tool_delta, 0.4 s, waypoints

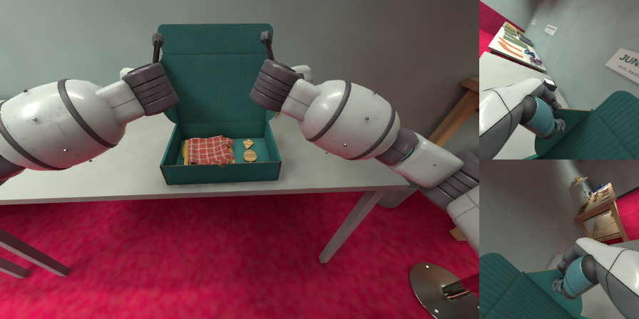R 134 217 627, -22 40 89, 97 0 24, 3, tips 22 46 153, 30 71 155, 6 69 153. L -262 216 606, 13 39 91, 99 1 -15, 1, tips 22 -49 152, 30 -70 154, 6 -71 154. Base. Head -5 42. Camera 491, 0 67 74, 100 0 0

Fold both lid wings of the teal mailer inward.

R499480499507500496502t499498500i500501500m501500499 L499520499493500503499t500501500i500501500m500500500 B500500500 E499499
